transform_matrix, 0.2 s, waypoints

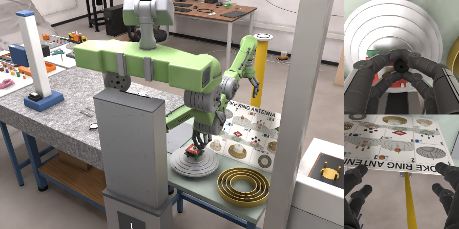R 590 -214 344, 0 0 -100, 0 100 0, 100, tips 18 -58 146, 18 58 147, -18 58 147, -18 -58 147. L 344 -89 125, 0 0 -100, -17 -99 0, 0, tips 19 3 145, 18 -6 146, -18 -3 146, -18 6 146. Base. Camera -971 -641 1139, 76 41 -50, 47 -88 -2
right matrix: -1.000 0.000 -0.002 0.590 0.000 1.000 0.000 -0.214 0.002 0.000 -1.000 0.344; gripper: 0.100; thumb: 0.018 -0.058 0.146; index: 0.018 0.058 0.147; middle: -0.018 0.058 0.147; ring: -0.018 -0.058 0.147
left matrix: 0.985 -0.172 -0.005 0.344 -0.172 -0.985 0.002 -0.089 -0.005 -0.001 -1.000 0.125; gripper: 0.000; thumb: 0.019 0.003 0.145; index: 0.018 -0.006 0.146; middle: -0.018 -0.003 0.146; ring: -0.018 0.006 0.146
base: 0.000 0.000 0.000

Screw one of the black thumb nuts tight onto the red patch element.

right matrix: -1.000 0.000 -0.001 0.590 0.000 1.000 -0.001 -0.215 0.001 -0.001 -1.000 0.344; thumb: 0.018 -0.058 0.147
left matrix: 0.999 -0.034 -0.003 0.345 -0.034 -0.999 -0.001 -0.089 -0.003 0.001 -1.000 0.125; gripper: 0.001; thumb: 0.018 -0.007 0.138; index: 0.018 0.013 0.134; middle: -0.018 0.013 0.135; ring: -0.018 -0.014 0.134
base: 0.000 0.000 0.001
